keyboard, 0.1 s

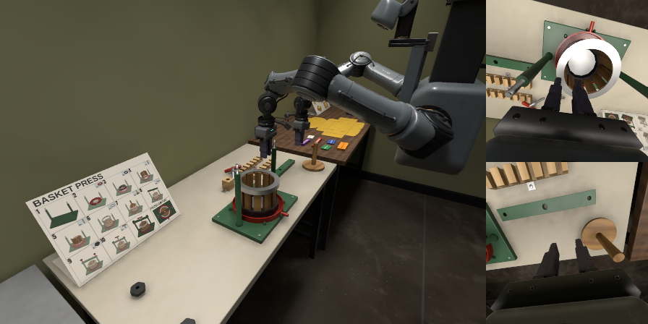R 292 480 1225, -1 100 -1, 56 1 83, 33. L 86 413 928, 0 100 0, -56 0 -83, 24. Base. Camera 664, -1 44 90, 100 2 0

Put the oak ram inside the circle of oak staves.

R> d16 r4 w8 z13
